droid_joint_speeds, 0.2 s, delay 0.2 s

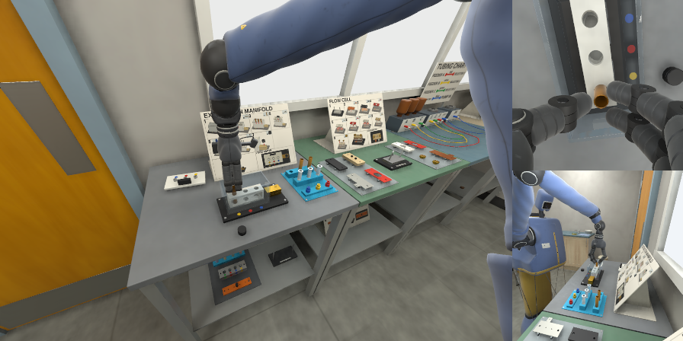R joints 131 14 -113 115 -62 32 2, 606 63 1007, -1 0 -100, -99 -15 1, 14, tips 0 -17 175, 15 18 177, -15 20 178. Torso joints 542. Base. Head -1 34. Camera 143 -5 1376, 82 -2 -57, -2 -100 0

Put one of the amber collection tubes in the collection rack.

[0.14, 0.08, 0.03, -0.09, -0.11, 0.19, -0.16, 0.85, 0.000, 0.038, -0.008, 0.000, -0.039, -0.008, 0.000, -0.009, -0.005, 0.000, 0.000, 0.000, 0.00, 0.00, 0.00]
